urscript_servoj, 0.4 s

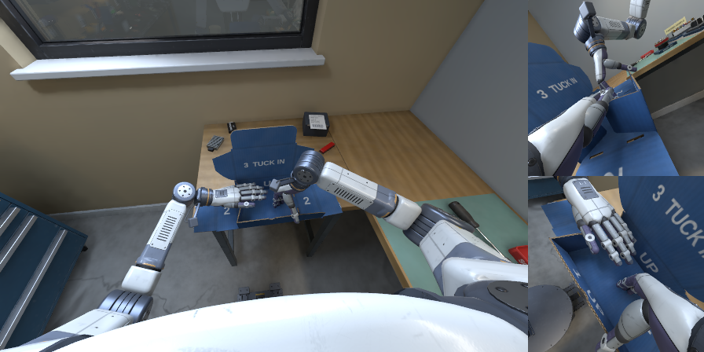R joints 37 38 -55 110 54 -86 34, 417 -121 906, -47 -6 -88, 79 42 -45, 96, tips 15 -12 123, 21 106 124, 3 110 124, -13 106 122, -28 104 102. L joints 14 14 -20 86 80 -73 -70, 463 25 869, -5 -48 -88, -14 87 -47, 27, tips 50 -107 73, 27 -144 96, 5 -154 102, -17 -144 98, -39 -123 85. Torso joints 798. Base. Head -7 52. Camera 120 -9 1503, 61 -7 -79, -12 -99 0
servoj([0.6431, 0.6684, -0.9674, 1.9285, 0.9341, -1.4991, 0.5876]) # right
rq_move(0) # right
set_thumb([0.015, -0.012, 0.123]) # right
set_index([0.021, 0.106, 0.124]) # right
set_middle([0.003, 0.110, 0.124]) # right
set_ring([-0.013, 0.106, 0.122]) # right
set_little([-0.028, 0.104, 0.102]) # right
servoj([0.2441, 0.2503, -0.3414, 1.4997, 1.4028, -1.2824, -1.2187]) # left
rq_move(183) # left
set_thumb([0.050, -0.107, 0.073]) # left
set_index([0.027, -0.144, 0.096]) # left
set_middle([0.005, -0.154, 0.102]) # left
set_ring([-0.017, -0.144, 0.098]) # left
set_little([-0.039, -0.123, 0.085]) # left
set_torso([0.798])
set_base([0.000, 0.000, 0.0000])
set_head([-0.1171, 0.9088])

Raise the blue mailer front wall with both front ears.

servoj([0.6465, 0.6570, -0.9762, 1.8946, 0.9509, -1.5180, 0.5815]) # right
set_index([0.021, 0.107, 0.123]) # right
set_middle([0.001, 0.116, 0.124]) # right
servoj([0.2286, 0.2448, -0.3431, 1.4661, 1.3973, -1.2579, -1.3154]) # left
rq_move(166) # left
set_thumb([0.061, -0.100, 0.076]) # left
set_index([0.027, -0.144, 0.097]) # left
set_middle([0.004, -0.153, 0.102]) # left
set_ring([-0.018, -0.144, 0.098]) # left
set_little([-0.040, -0.123, 0.085]) # left
set_torso([0.796])
set_base([0.000, 0.000, 0.0001])
